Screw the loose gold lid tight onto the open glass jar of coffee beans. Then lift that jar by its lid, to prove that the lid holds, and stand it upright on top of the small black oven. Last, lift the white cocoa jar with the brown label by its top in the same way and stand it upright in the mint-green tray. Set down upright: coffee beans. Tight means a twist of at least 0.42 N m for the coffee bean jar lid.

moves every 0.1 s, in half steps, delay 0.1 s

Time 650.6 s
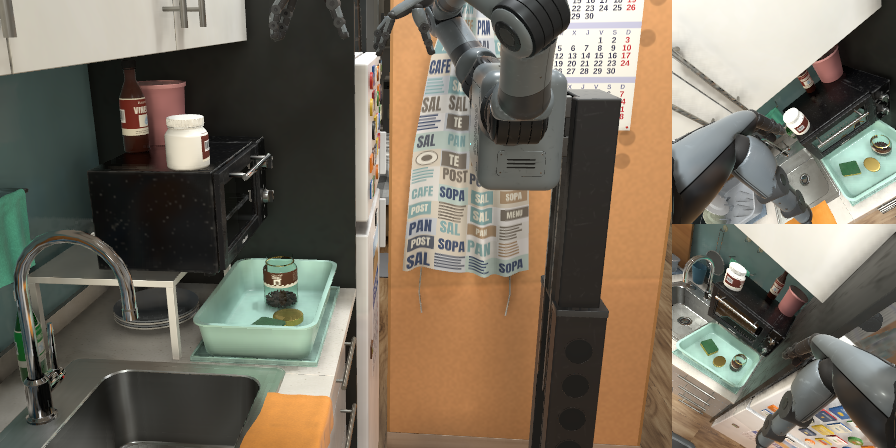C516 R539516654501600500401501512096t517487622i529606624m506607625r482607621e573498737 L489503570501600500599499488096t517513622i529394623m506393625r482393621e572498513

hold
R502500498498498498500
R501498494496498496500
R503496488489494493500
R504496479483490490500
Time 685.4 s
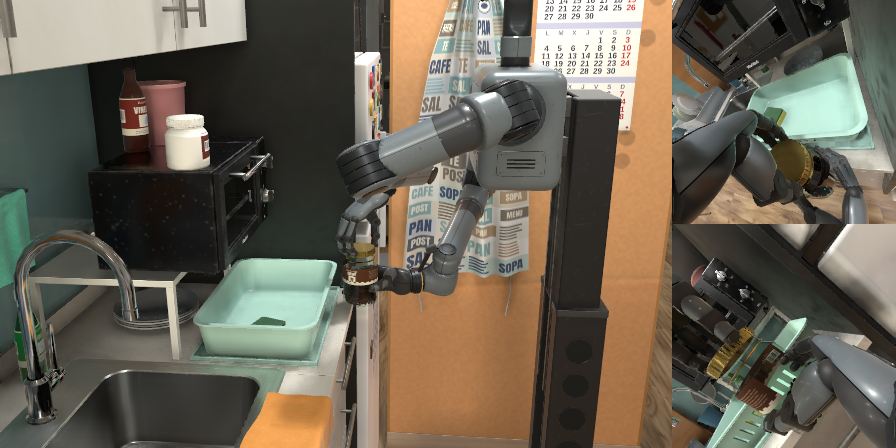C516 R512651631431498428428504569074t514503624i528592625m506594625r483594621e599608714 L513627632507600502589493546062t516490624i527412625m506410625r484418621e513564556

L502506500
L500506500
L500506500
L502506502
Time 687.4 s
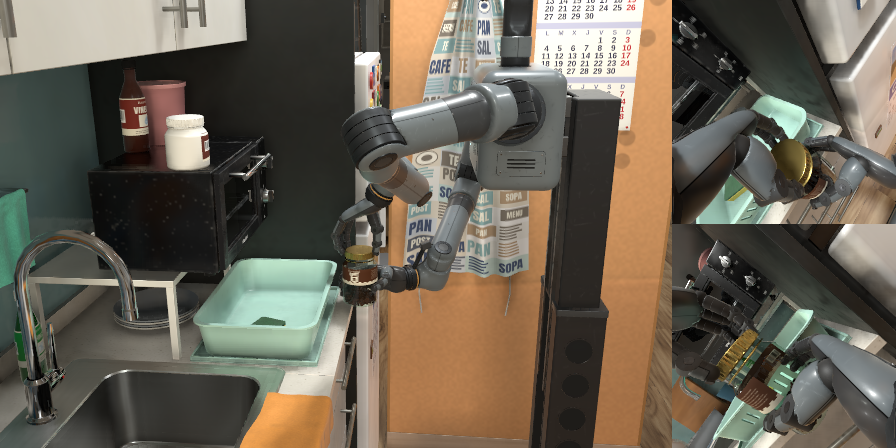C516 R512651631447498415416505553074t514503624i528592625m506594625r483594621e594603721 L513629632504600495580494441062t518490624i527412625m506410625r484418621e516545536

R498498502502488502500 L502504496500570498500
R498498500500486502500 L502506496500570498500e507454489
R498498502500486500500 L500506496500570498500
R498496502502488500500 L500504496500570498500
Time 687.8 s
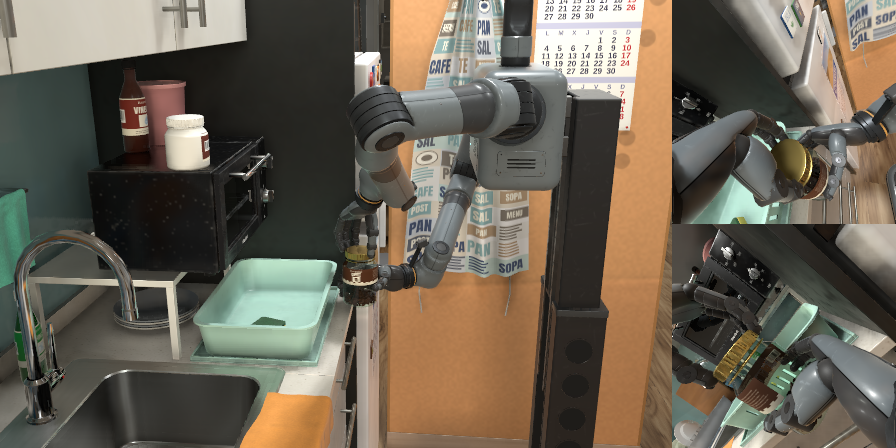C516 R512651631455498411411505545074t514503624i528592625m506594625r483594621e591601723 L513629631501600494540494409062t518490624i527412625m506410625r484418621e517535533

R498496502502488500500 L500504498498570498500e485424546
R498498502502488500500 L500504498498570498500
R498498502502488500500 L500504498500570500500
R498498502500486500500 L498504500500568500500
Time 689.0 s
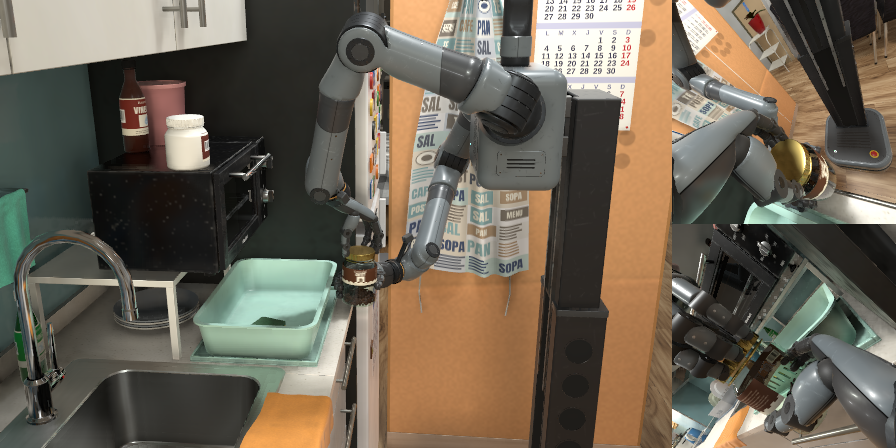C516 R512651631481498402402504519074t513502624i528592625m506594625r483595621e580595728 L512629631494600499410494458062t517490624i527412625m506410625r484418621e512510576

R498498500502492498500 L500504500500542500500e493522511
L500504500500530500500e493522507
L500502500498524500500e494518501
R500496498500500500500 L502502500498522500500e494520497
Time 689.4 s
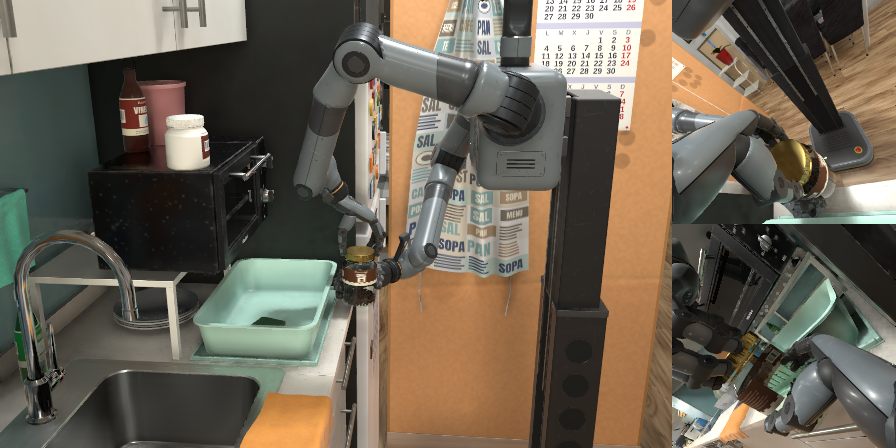C516 R512651631484498401401504516074t513502623i528592625m506594625r483595621e579594729 L512629631494600500402494481062t516490624i527412625m506410625r484418621e511514577

L502502500500520500500e493520495
L500504500500520500500e494520497
L500504500500522500500e494520497
Rt509545493 L500504502500522500500e494522497
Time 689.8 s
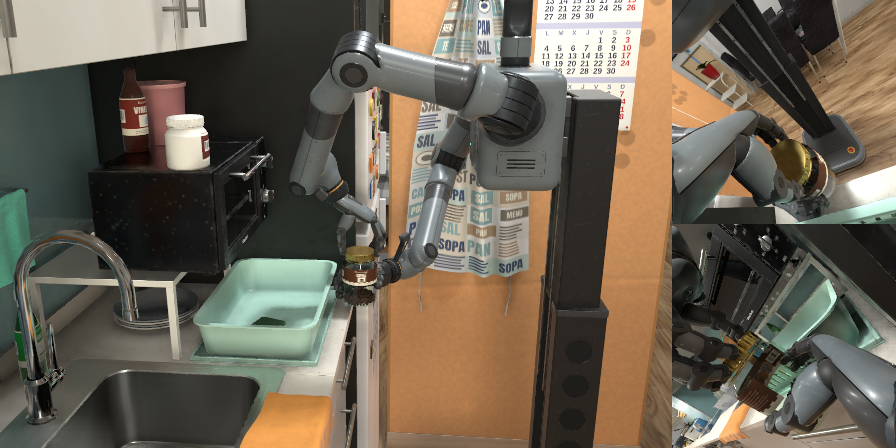C516 R512651631484498401401504516074t513502623i528592625m506594625r483595621e579594729 L512629631494600501400494496062t516490624i527412625m506410625r484418621e509518576

L502504502500520500500e496518498
L502504500500520500500
L502504500500522500500
R500496500 L502504502500522502500
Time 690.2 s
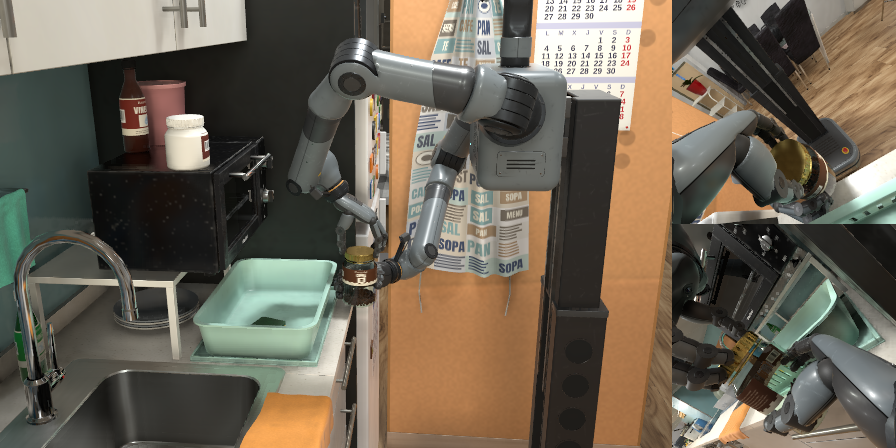C516 R512651631484498401401503516074t514502624i528592625m506594625r483594621e579594729 L512629631495600502401495511062t517490624i527412625m506411625r484418621e509520577

L502504502500520502500
L502504500500516500500
L502504500500512500500
L502504500500510500500
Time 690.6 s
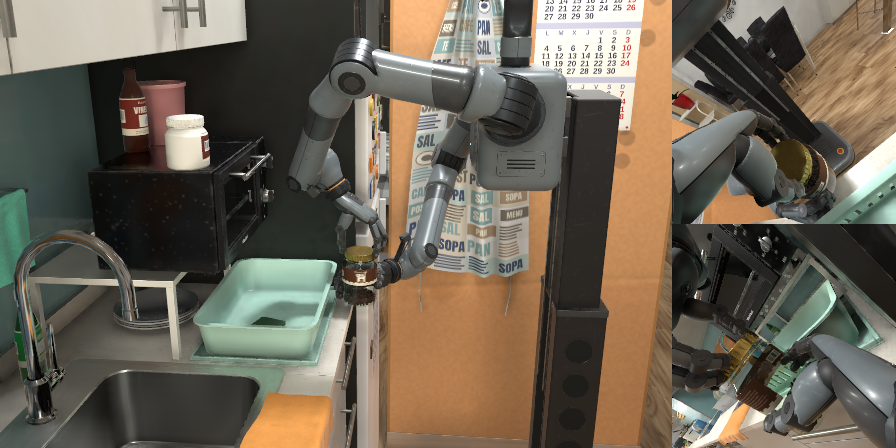C516 R512651631483498401401503517074t514502624i528592625m506594625r483594621e579595729 L512629631495600503402494521062t518490624i527412625m506411625r484418621e509520579

L502504500500510500500
L502504500500510500500
L502504500500510502500
L502504500500510502500
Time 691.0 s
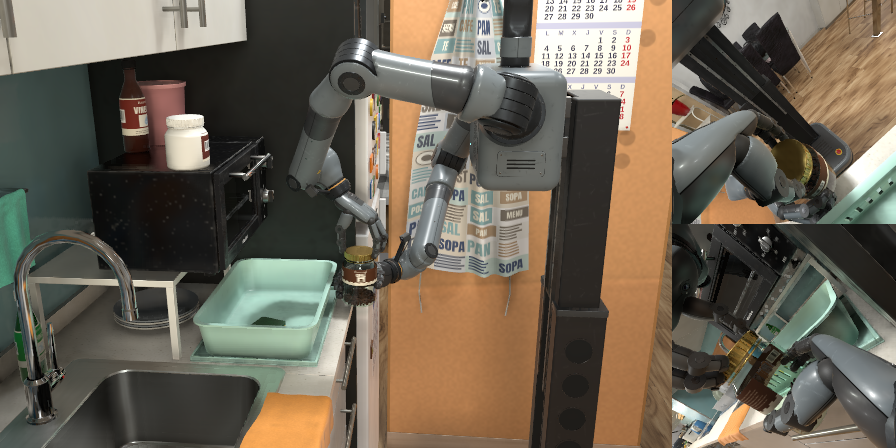C516 R512651631483498401401504517074t514502624i528592625m506594625r483594621e579595729 L511629631495600503404494526062t519490624i527412625m506411625r484418621e509520580

L502504500500510500500
L502504500500510500500t500457488
L502506500500510500500
L502506500500512500500
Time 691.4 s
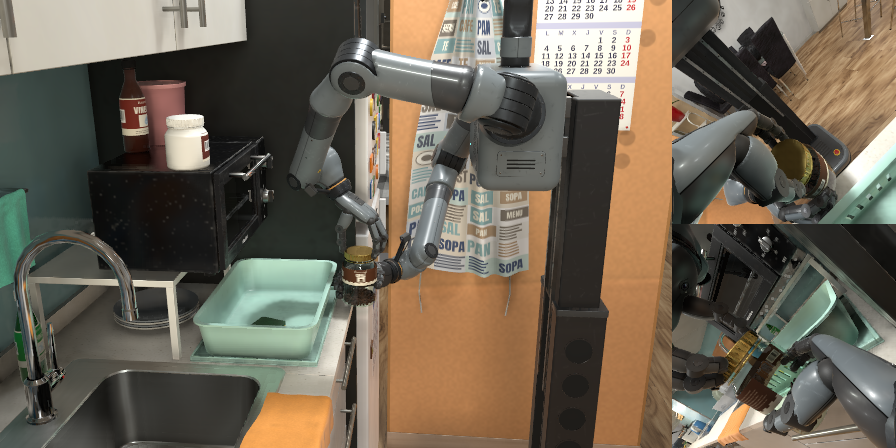C516 R512651631483498401402504517074t514502624i528592625m506594625r483594620e579595729 L512629632495600503405494531062t519490624i527412625m506411625r484418621e509520582

R500500500500500500500 L500500500500500500500
hold
hold
hold
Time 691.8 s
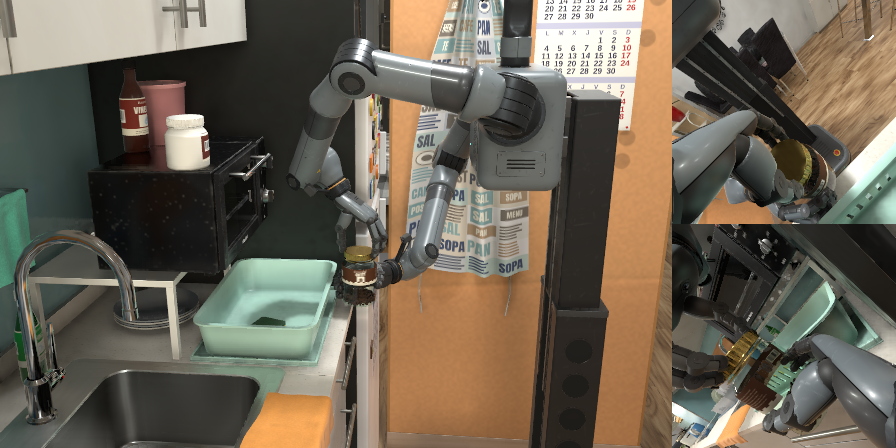C516 R512651631482498402402503518074t515502624i528592625m506593625r483594621e580595729 L511629631495600503405495530062t517490624i527412625m506411625r484418621e509521581

hold
hold
L502500500500508500500
L502500500500512500500
Rt505545493
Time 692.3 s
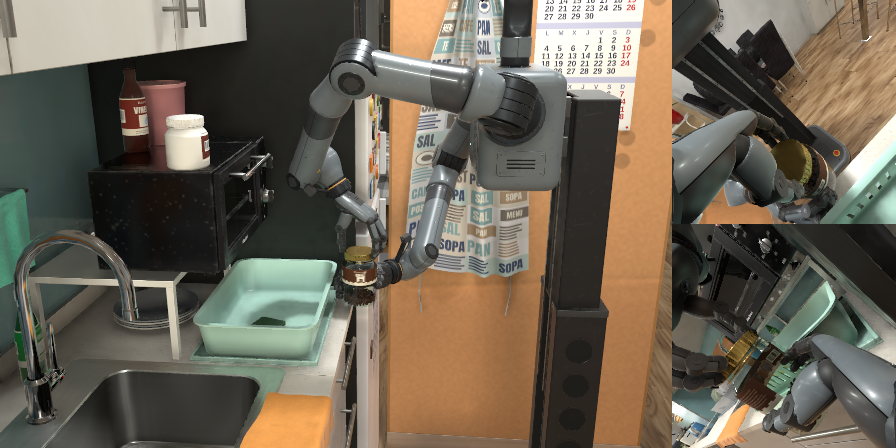C516 R512651631482498402402503518074t516502624i528592625m506593625r483594621e580595729 L511629632496600503406495533062t518490624i527412625m506411625r484418621e509521582

hold
hold
Lt499477497i499514500m500508499
Lt501500500i500501500m500501500
Lt500501500i500499500m500499500r500499500
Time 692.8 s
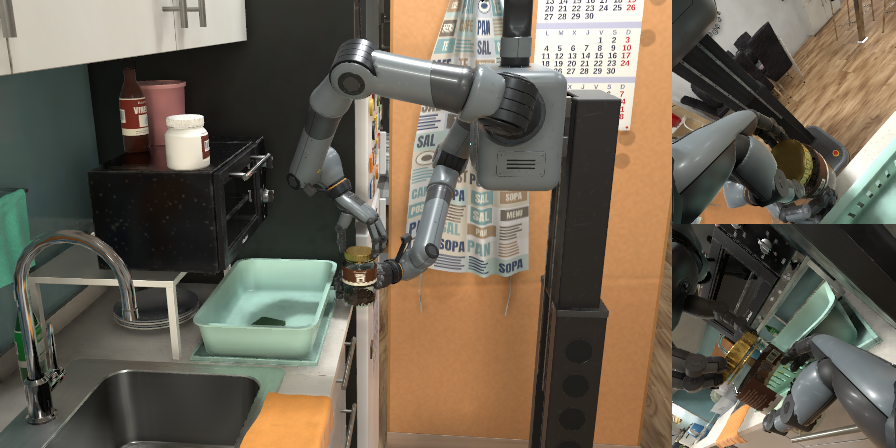C516 R512651631482498402402503518074t515502624i528592625m506593625r483594621e580595728 L511629632496600503406495533064t519492624i527411625m506411625r484418621e509521582

Lt499501500i500498500m500498500r500498500
Lt499500500i500498500m500497500r500497500
Lt499501500i500497500m500497500r500496500
Lt499509499i501492500m500492500r499491500
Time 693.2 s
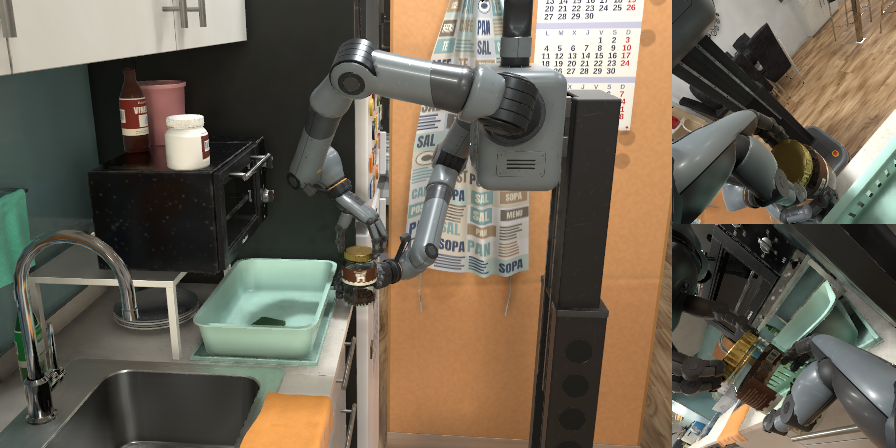C516 R512651631483498402402503517074t515502624i528592625m506593625r483594621e579595729 L511629632496600503406495534069t519494624i528409625m506408625r484415621e509521582

Lt498516499i501488500m500488500r499487500
Lt499517498i501488499m500487500r499485500
Lt499509499
Lt500502500i500497499r499493500
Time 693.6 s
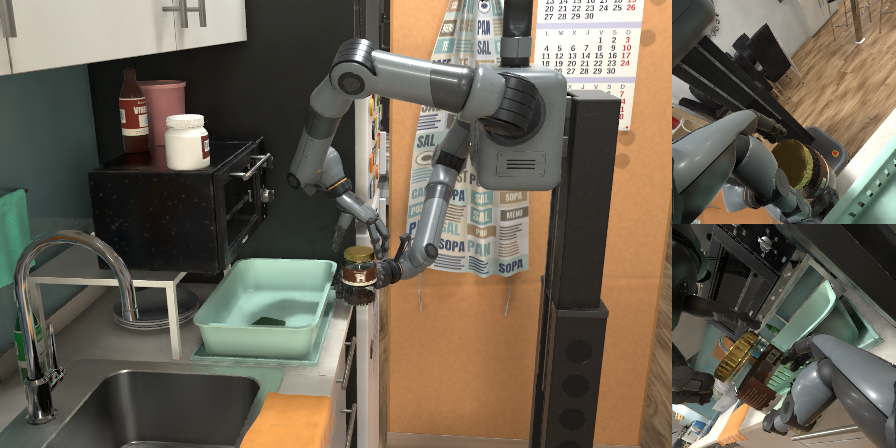C516 R512651631483498401402504517074t515502624i528592625m506593625r483594621e579595729 L512629632496600503406495535096t517511622i529395624m506394625r483399621e509521582

Li500499500m500500499
R502498500500502500500t504545493i498472498 L500498500502500500500i500501501m500502500
R502498500500506500500 L500494500504498500500i500503501m500503500
R502500500500512500500 L500492498512490497500i500502501
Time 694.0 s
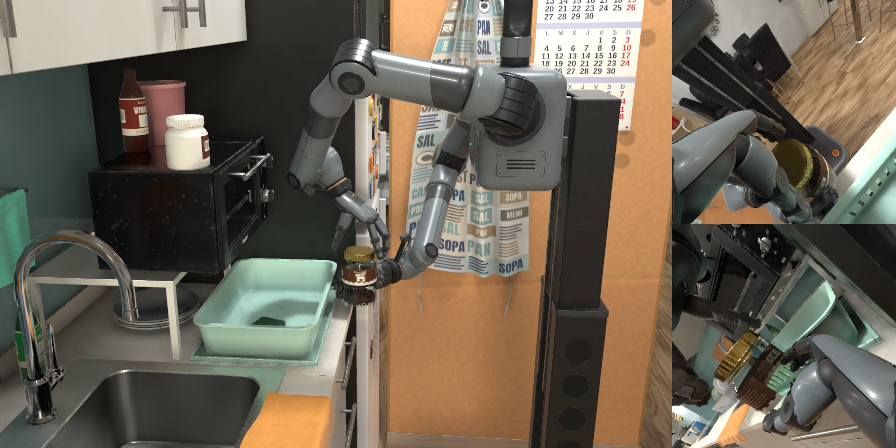C516 R512651631481498402402504519074t515502624i528592625m506593625r483594621e580595729 L511629632496600505406494534096t517511623i529396624m506395625r482396621e509520581

R504498498500518500500 L500490496521480494500
R504500498500522500500 L499492492531472488500
R504498498500522500500 L499494492541466485500
R504498496500522500500 L501496492549462484500
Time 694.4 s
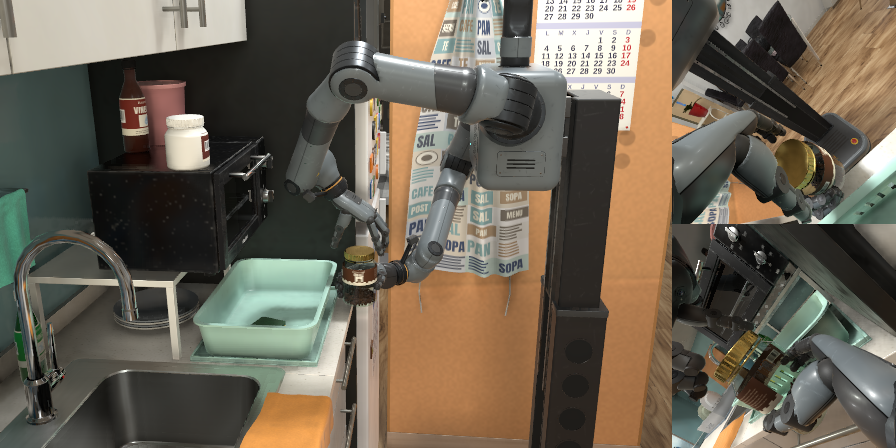C516 R512651631467498406406504533074t515502624i528592625m506593625r483594621e587599726 L511627632500597526401496514096t517511623i529397624m506396625r482396621e509523564

R504500498500522500500 L501498494553458484500
R504500498500522500500 L501502494555456490500
R504498498500522500500 L505504491556454498500
R504498498500522500500 L507506491555454506500
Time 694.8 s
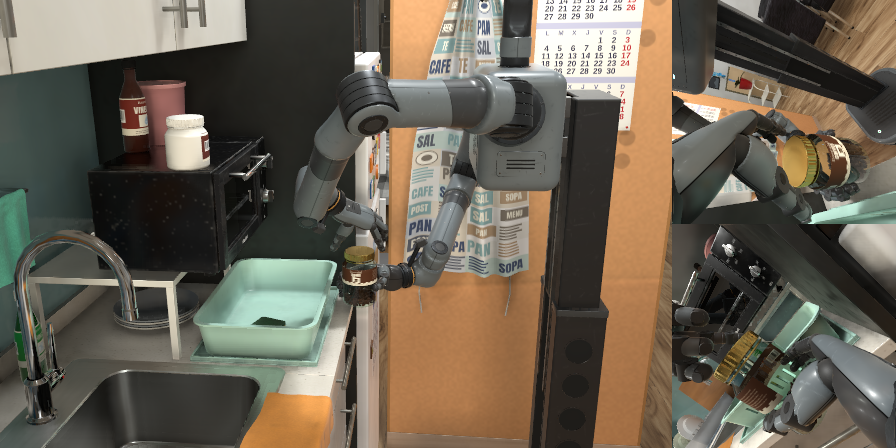C516 R512651631451499413413504548074t515502624i528592625m506593625r483594621e593603722 L511626632492579561402505481096t517511623i529396624m506396625r482396621e516536536

R504498498500522500500 L509508493554454514500e582582388
R504500498500522500500 L509512495548454519500e590586405
R502500500500520500500e514514478 L509512495542460519500e594588423
R504500500500518500500 L507512495538466518500e594590443
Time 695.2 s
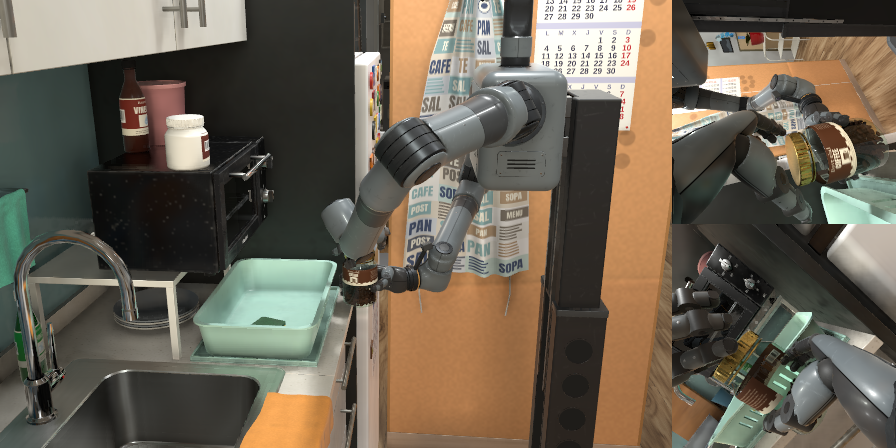C516 R512651631438499422422504562074t515502624i528592625m506593625r483594621e598606717 L512627631462552576412506452096t517511623i529396624m506396625r482396621e534554516

R502498498500514500500 L506514497532470515500
R502498500500510500500 L504516498523476511500
R500498500500506500500 L502512500515486508500
L502506502506494503500
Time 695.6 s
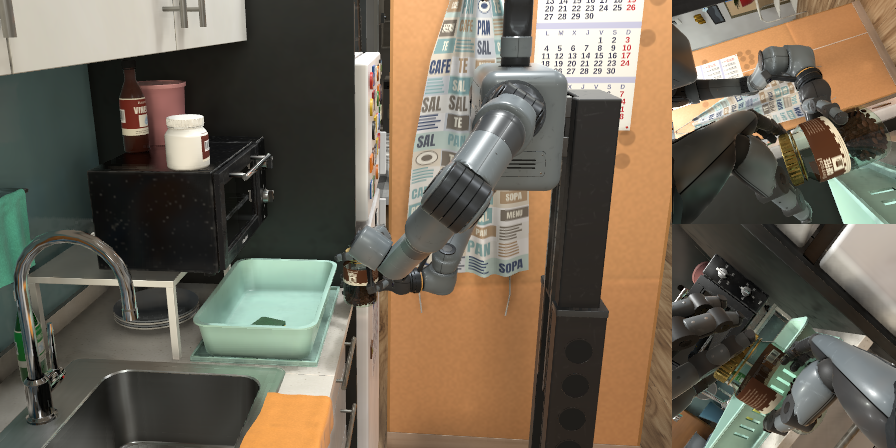C516 R512651631432499427427504568074t515502624i528592625m506593625r483594621e600608714 L512630630445535576421508439096t517511623i529396624m506396625r482396621e549568510

hold
Rt503545493i498472498
R500500500
hold
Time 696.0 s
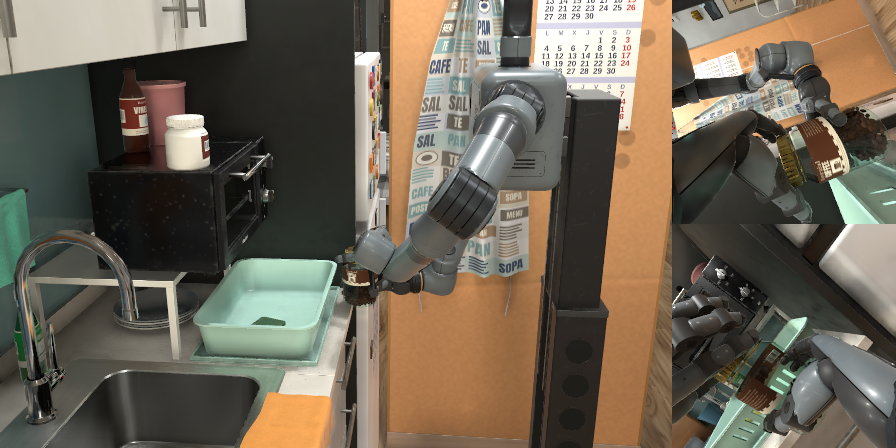C516 R512651631432499427427504568074t514502624i528592625m506594625r483594621e600608714 L512630630444534576422509439096t517511623i529396624m506396625r482396621e549569510

hold
L500500500
R500498500
hold
hold
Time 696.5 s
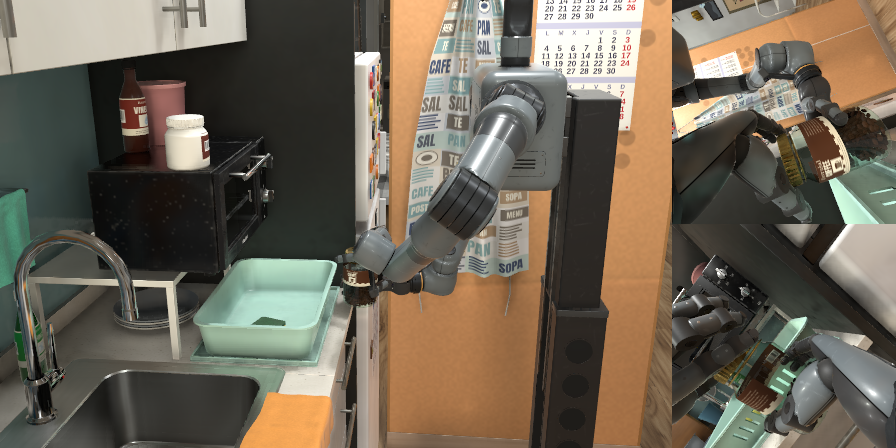C516 R512651631432499427427504568074t513503623i528592625m506594625r483595621e600608714 L512630630444534576422509439096t517511623i529396624m506396625r482396621e549569510

R502498500 L498500498
Rt506545493i498472498 L494500499
L492502499
L494502499
hold
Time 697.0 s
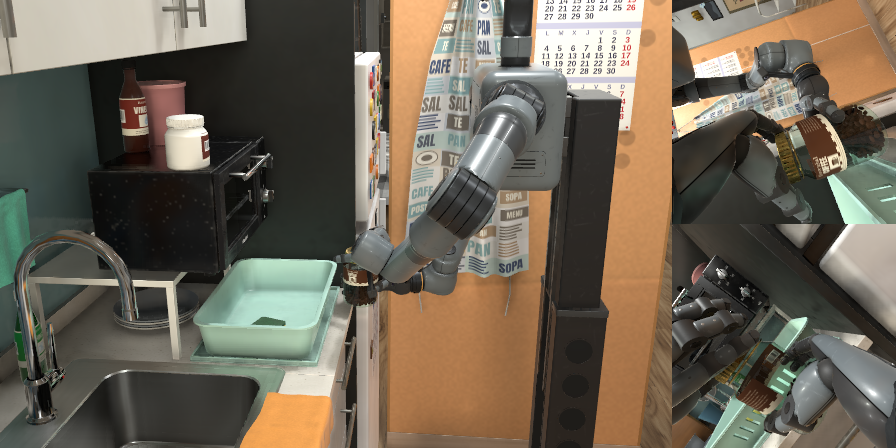C516 R512651631432499427427504568074t514502624i528592625m506594625r483594621e600608714 L510630630444534576422509439096t517511623i529396624m506396625r482396621e549569510

hold
Lt500498501i500504501m500502500r500502500
Lt500496501i499506501m500505500r500504500
Lt500495501r500504500
Lt500495501i500499500m500505500r500504500
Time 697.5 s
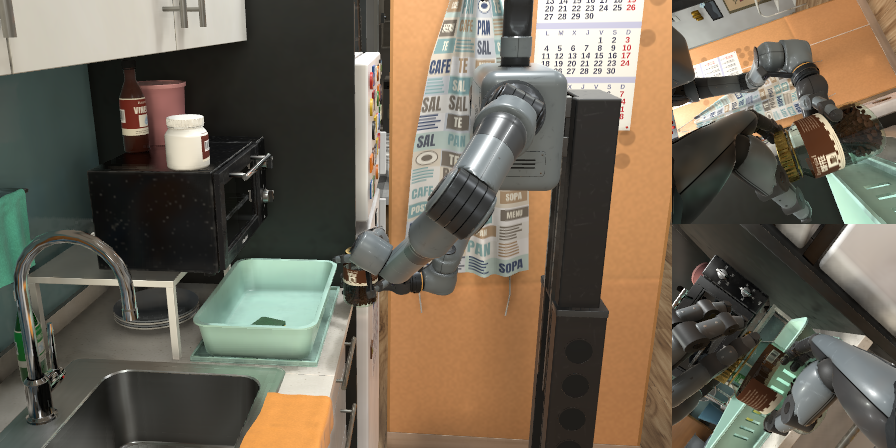C516 R512651631432499427427504568074t514502624i528592625m506594625r483594621e600608714 L510630630444534576422509439092t517508623i528401625m506399625r483399621e549569510

Lm500505500r500504500
Li500498500m500505500r500504500
Lm500505500r500504500
Lm500505500r500504500
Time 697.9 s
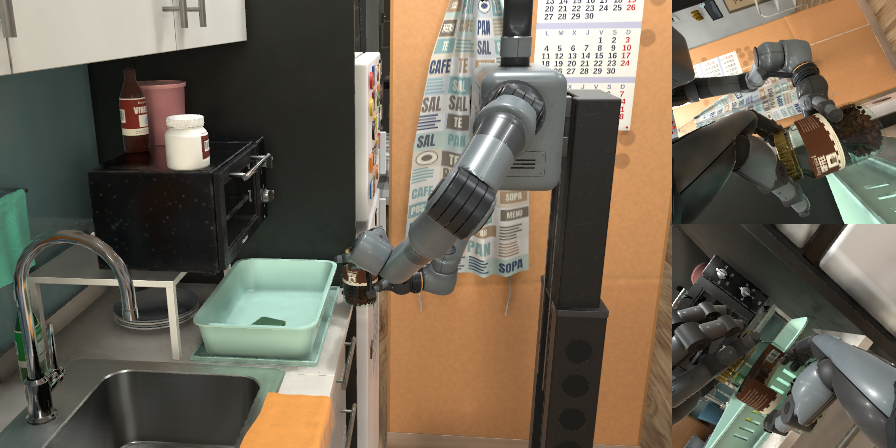C516 R512651631432499427427504568074t514503624i528592625m506594625r483594621e600608714 L510630630444534576422509439086t517504624i529398625m506405625r483403621e549569510

Lt500503499i500499500m500505500r500504500
Lt500505499i500499500m500505500r500504500
Lm500505500r500504500
Lm500505500r500504500
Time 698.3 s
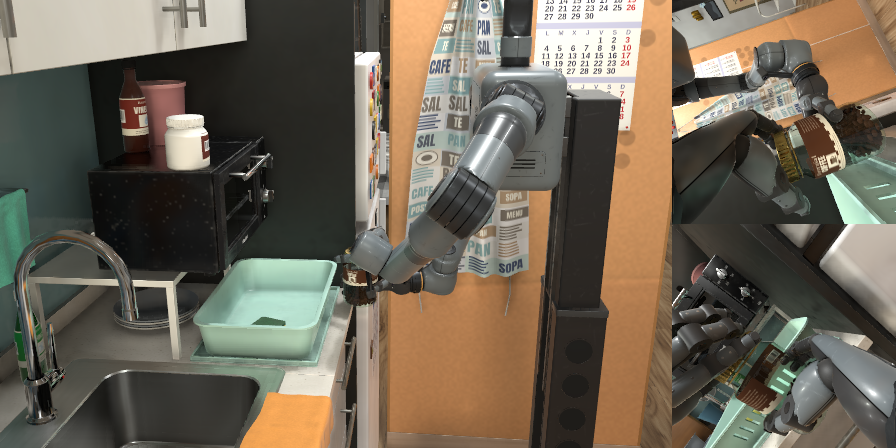C516 R512651631432499427427504568074t514502624i528592625m506594625r483594621e600608714 L510630630444534576422509439087t517507624i529397624m506412625r483408621e549569510

Lt500501500m500505500r500504500
Lm500505500r500505500
Lm500505500r500505500
Lm500505500r500505500
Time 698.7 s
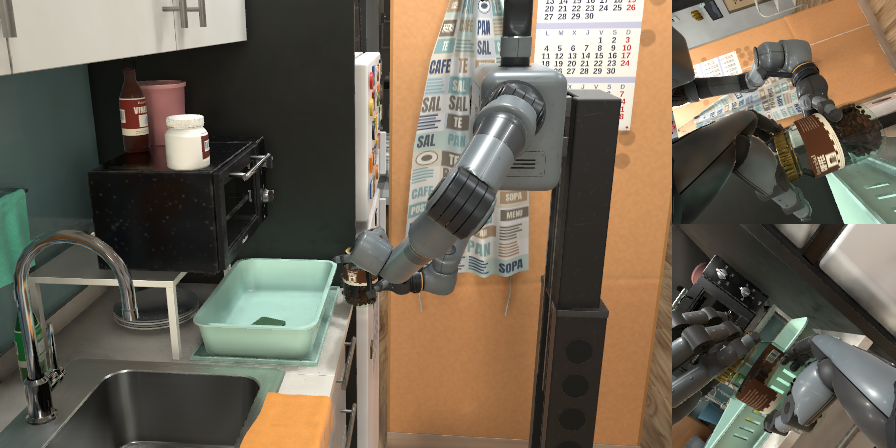C516 R512651631432499427427504568074t514502624i528592625m506594625r483594621e600608714 L510630630444534576422509439085t517509623i529397624m506418625r484414621e549569510

Lm500505500r500505500
Lm500505500r500505500
Lm500505500r500505500
Lm500505500r500505500
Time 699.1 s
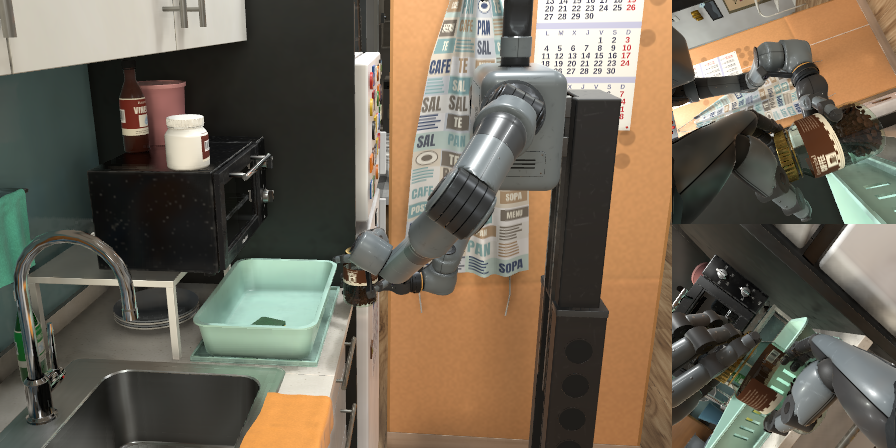C516 R512651631432499427427504568074t514502624i528592625m506594625r483594621e600608714 L510630630444534576422509439082t517509623i529397624m506424625r484420621e549569510

Lm500505500r500505500
Lm500505500r500505500
Lm500505500r500505500
Lm500505500r500505500
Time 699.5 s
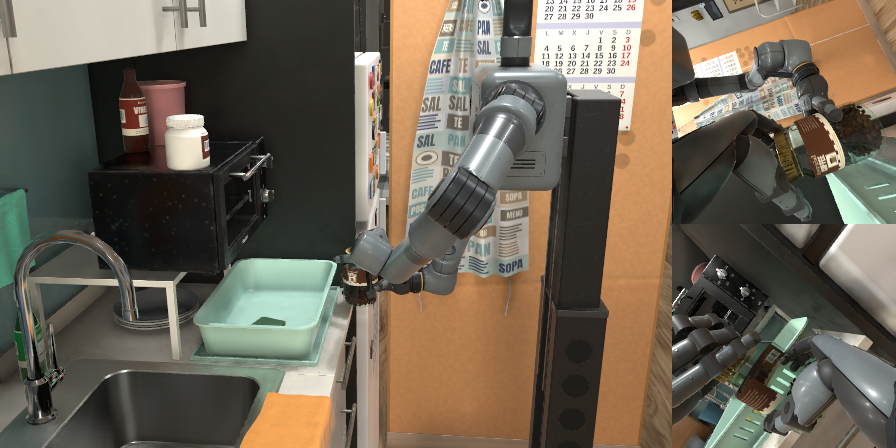C516 R512651631432499427427504568074t514502624i528592625m506594625r483594621e600608714 L510630630444534576422509439079t517509623i529397624m506430625r485426621e549569510

Lm500505500r500505500
Lm500506500r500505500
L500500500m500506500r500506500
Lm500506500r500506500
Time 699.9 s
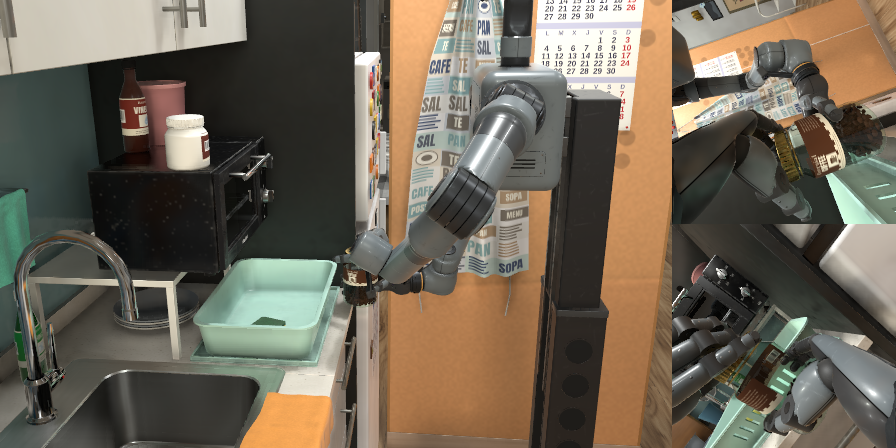C516 R512651631432499427427504568074t514502624i528592625m506594625r483594621e600608714 L510630630444534576422509439076t517509623i529397624m506436625r486433621e549569510

Lm500506499r500506500
Lm500506499r501506500
Lm500506500r501506500
Lm500505500r501506500
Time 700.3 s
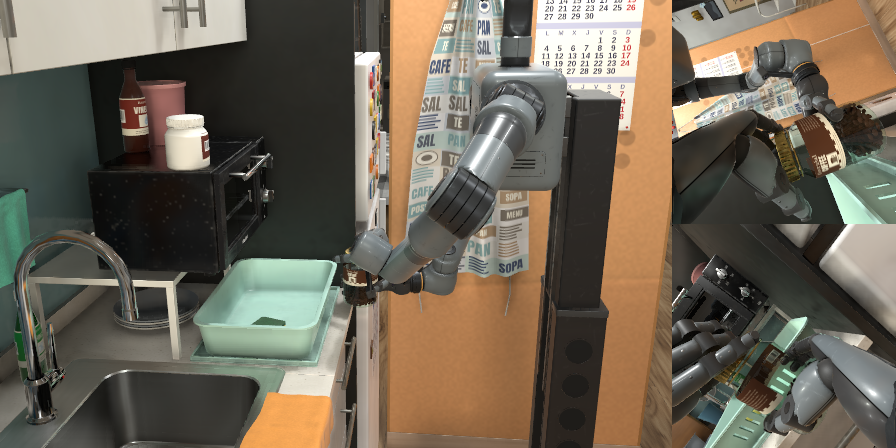C516 R512651631432499427427504568074t514502624i528592625m506594625r483594621e600608714 L510630630444534576422509439073t517509623i529397624m506443625r486440621e549569510

Lm500505500r501506500
Lt500487502i499507502m500502498r499484500
Lt500471503i499516503m500506496
Lt501457499i498525503m500509494
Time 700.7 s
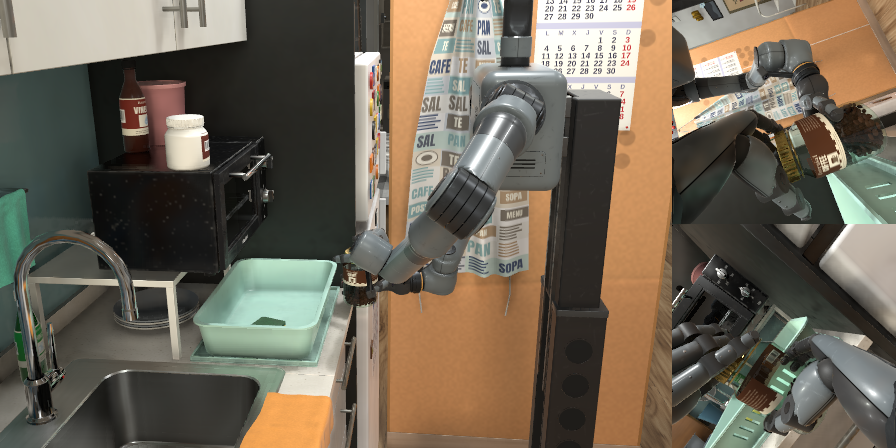C516 R512651631432499427427504568074t514502624i528592625m506594625r483594621e600608714 L510630630444534576421509439062t517502625i528400625m506447624r486437622e549569510

Lt502460496i498524502m500509495
Lt503469494i498522500m500506497r500500499
Li498523500
L500496500i498524500r500502500
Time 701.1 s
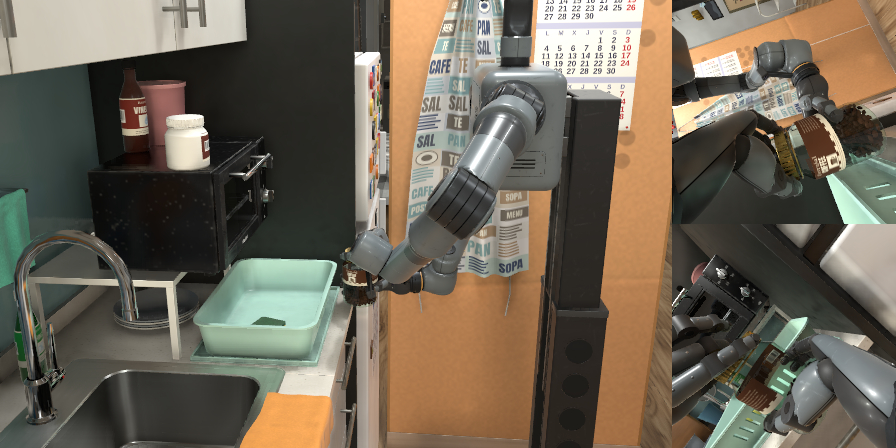C516 R512651631432499427427504568074t514502624i528592625m506594625r483594621e600608714 L510630630444534576422509438037t515484626i528405626m506457618r485428621e549569510

L500492500t506460485i497540494m500507500r500505500
L500492500r501511500
Lr501515500
hold
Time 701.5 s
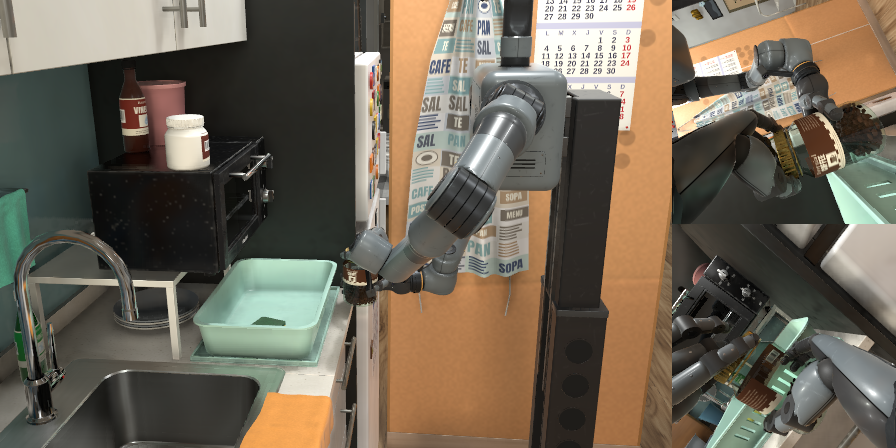C516 R512650630432499427427503568074t514502624i528592625m506593625r483594621e600608714 L510630630444534576422509438033t516483624i528405624m506463619r486436621e549568510

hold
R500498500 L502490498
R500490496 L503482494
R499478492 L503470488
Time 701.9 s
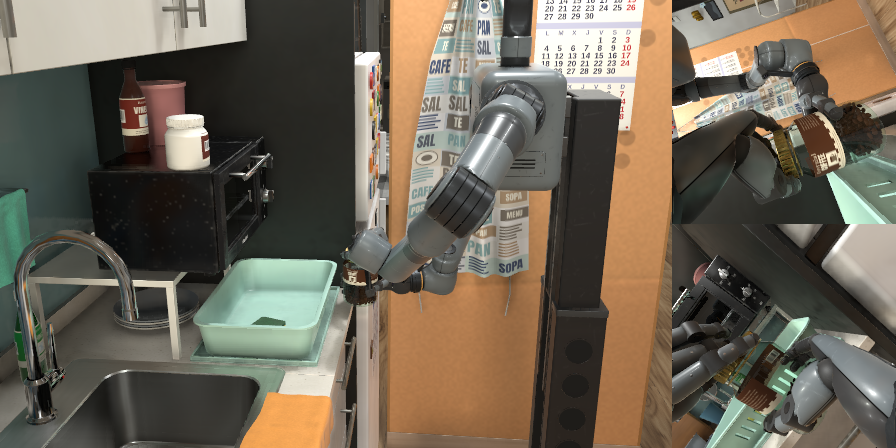C516 R512650630432499427427503568074t514502624i528592625m506593625r483594621e600608714 L510629630445534576421509439032t516483624i528405624m506464619r487445621e549567510

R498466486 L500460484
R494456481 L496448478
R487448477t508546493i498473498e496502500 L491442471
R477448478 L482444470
